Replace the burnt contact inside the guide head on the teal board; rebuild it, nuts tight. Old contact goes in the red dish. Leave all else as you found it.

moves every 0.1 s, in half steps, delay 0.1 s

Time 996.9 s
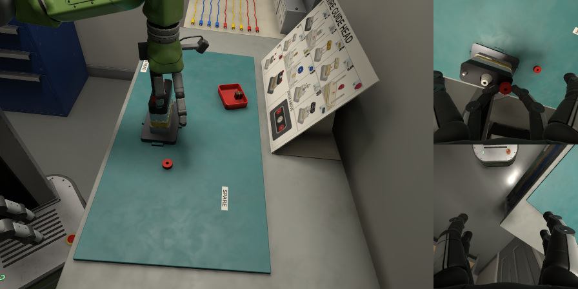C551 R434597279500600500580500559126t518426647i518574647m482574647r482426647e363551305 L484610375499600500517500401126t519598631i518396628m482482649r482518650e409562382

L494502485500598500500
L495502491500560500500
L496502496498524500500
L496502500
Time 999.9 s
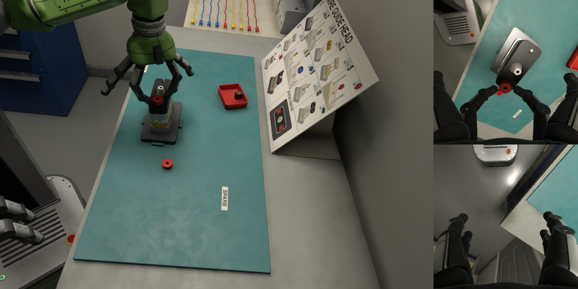C551 R434597279500600500580500560126t518426647i518574647m482574647r482426647e363551305 L477609378500600500583500556126t519598631i518396628m482477647r482523647e404568383

Re502502500 L486500485500380500500e494498497
Re500494500 L490498483500380500500e496498496
L494498483500380500500e504500498
L498498482500380502500e508502497
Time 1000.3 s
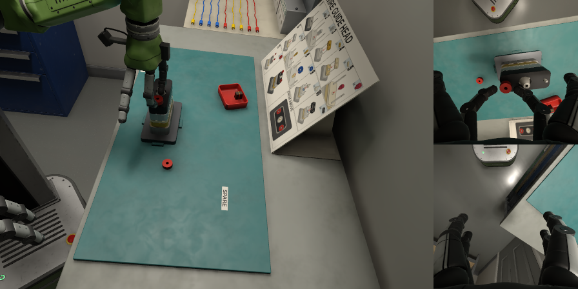C551 R434597279500600500580500559126t518426647i518574647m482574647r482426647e363551305 L475609375500600500509500600126t519598631i518396628m482477647r482523647e401568382

L504498481500380500500e511502495
Re502502500 L508498483500380500500e512498497
L509500487500380500500e516500496
L511498491500382500500e518502496
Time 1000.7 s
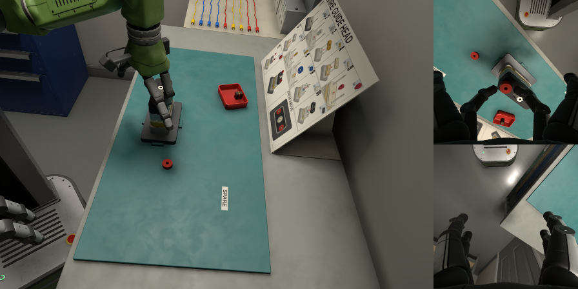C551 R434597279500600500580500560126t518426647i518574647m482574647r482426647e363551305 L477609371499600500429499570126t519598631i518396628m482477647r482523647e403568382

L513500494500382500500e518502496
L514502498500382500500e518502498
L514504500500388498500e516506498
Re498490500 L512504503500402498500
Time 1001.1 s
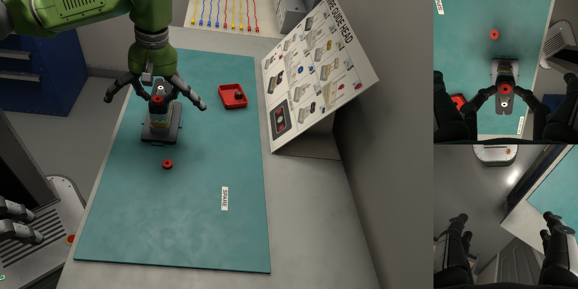C551 R434597279500600500580500560126t518426647i518574647m482574647r482426647e363551305 L480610370499600500400499492126t519598631i518396628m482477647r482523647e407568381

L504504504500440500500
L500500502500478500500
hold
L496496500500500498500
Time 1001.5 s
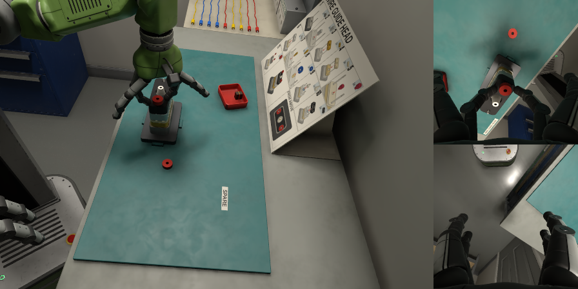C551 R434597279500600500580500559126t518426647i518574647m482574647r482426647e363550305 L482611370499600500410499456126t519598631i518396628m482477647r482523647e409570381

hold
hold
Lm500508500r500492500
Lm500510500r500490500
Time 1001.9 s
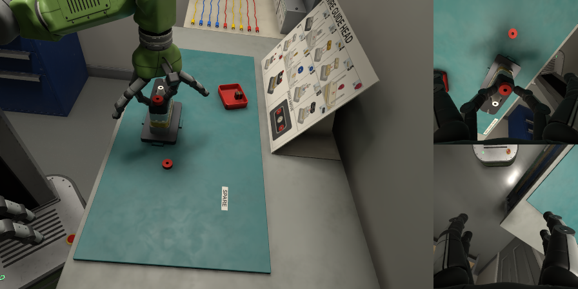C551 R434597279500600500580500559126t518426647i518574647m482574647r482426647e363550305 L482610370500600500410499456126t519598631i518396628m482477647r482523647e409570381

Lm500510500r500490500
Lm500511499r500489499
Lm500513498r500487498
Lr500487497
hold
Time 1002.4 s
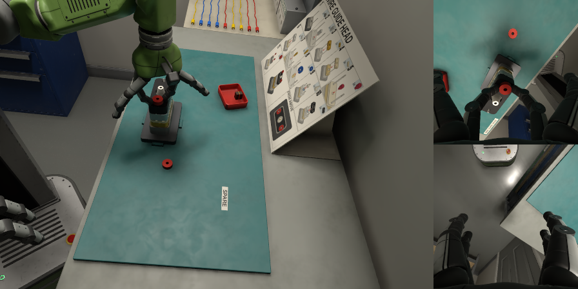C551 R434597279500600500580500560126t518426647i518574647m482574647r482426647e363550305 L482610370500600500410500457126t519598631i518396628m482481649r482518649e409570381

L498502500
Lm500514496
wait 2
L492502497500542500500
L483502496500584500500
L480502498500606500500
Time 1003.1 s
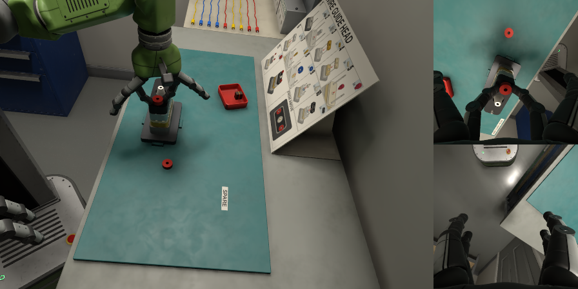C551 R434597279500600500580500560126t518426647i518574647m482574647r482426647e363550305 L481610370499600500403500475126t519598631i518396628m482482649r482518649e408569381

L478502503498616500500
L479502507498620500500
L479502510498622500500
L482502514500622500500
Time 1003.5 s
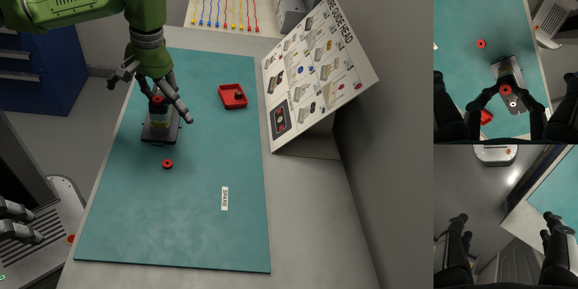C551 R434597279500600500580500559126t518426647i518574647m482574647r482426647e363550305 L477610370500600500416500555126t519598631i518396628m482482649r482518649e404566381

L486502516500622500500e488490503
L490502519500622500500e494498503
L494502521500622500500e498502502
L498502520500622500500e502500502
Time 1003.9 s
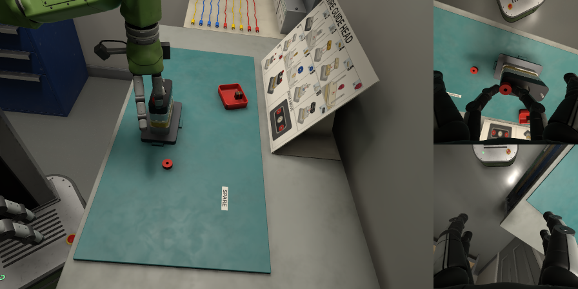C551 R434597279500600500580500560126t518426647i518574647m482574647r482426647e363550305 L475610374500600499490501599126t519598631i518396628m482482650r482517649e400564382

L502502518500620500500e506500501
L506502517500620500500e510500501
L510502515500622500500e512498501
L512500513502622500500e516498500
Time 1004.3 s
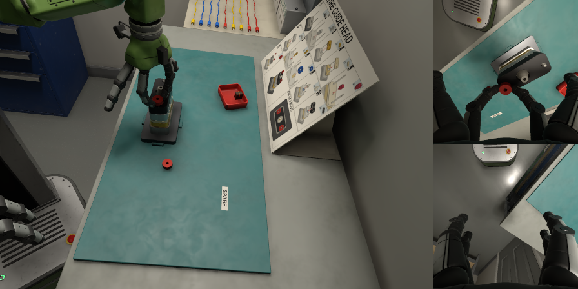C551 R434597279500600500580500560126t518426647i518574647m482574647r482426647e363550305 L477610377500600499570501572126t519598631i518396628m482482650r482518649e401564383

L513500509502622500500e518500500
L515502504500622500500e518500500
L516502500500622500500e518498500
L516500496500620498500e516496498
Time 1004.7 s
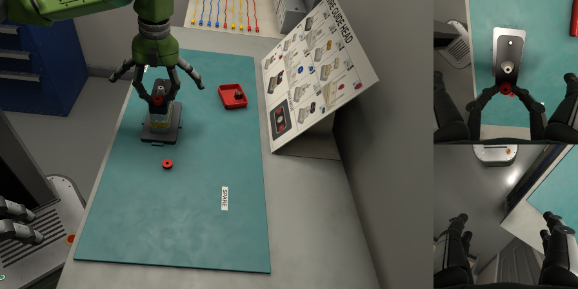C551 R434597279500600500580500560126t518426647i518574647m482574647r482426647e363550305 L480610379499600500600501492126t519598631i518396628m482482650r482518649e405563383

L513500492500622498500e516500498
L511500489500622498500e514500496
L509500487500620498500e512498497
L506500485500620498500e510498497
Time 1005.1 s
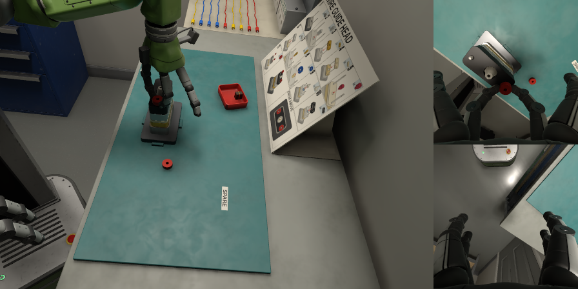C551 R434597279500600500580500560126t518426647i518574647m482574647r482426647e363550305 L483610377499600500557500418126t519598631i518396628m482482650r482517649e408563382

L502500484500618500500e505498495
L498500482500612500500e504500496
L494500485498598498500e498502496
L495498493498560498500
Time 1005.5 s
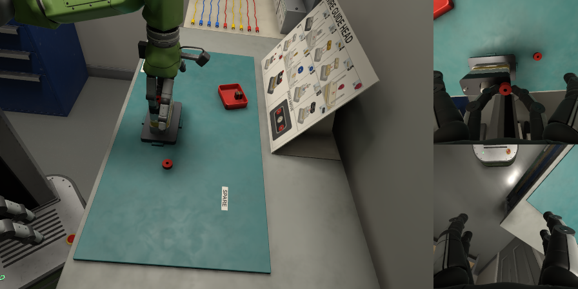C551 R434597279500600500580500560126t518426647i518574647m482574647r482426647e363550305 L484611373499600500477500403126t519598631i518396628m482482650r482518649e409562381

L496498498500522500500
L496500500500504500500
hold
Lm500495500r500505500
Lm500492500r500508500
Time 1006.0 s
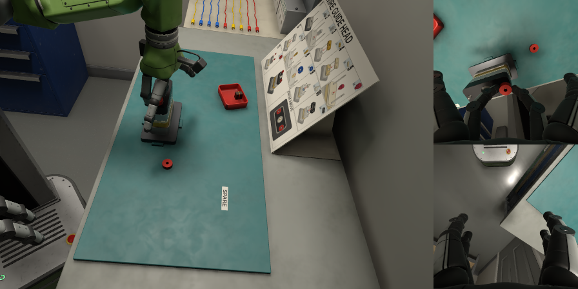C551 R434597279500600500580500560126t518426647i518574647m482574647r482426647e363550305 L484611372499600500460500408126t519598631i518396628m482482650r482518649e409562381

Lm500490500r500510500
Lr500505500
Lm500496501r500498500
Lm500502501r500495500
